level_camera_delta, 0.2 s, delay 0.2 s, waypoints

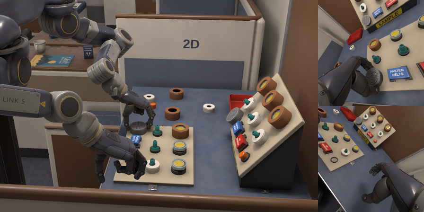R -94 567 747, 0 100 0, 96 0 27, 68, tips 15 5 124, 24 88 126, 6 88 126, -10 40 66, -22 39 59. L -69 664 1152, 0 100 0, -96 0 -27, 55, tips 15 -10 125, 24 -80 125, 5 -79 125, -10 -43 56, -22 -42 51. Base. Camera 699, 0 46 89, 100 0 0

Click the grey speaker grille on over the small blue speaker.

R500500500500500500501t500500500i500500500m500501500r500500500l500500500 L500489506500500501525t500511499i499484500m501485500r500501503l501501503 B500500500
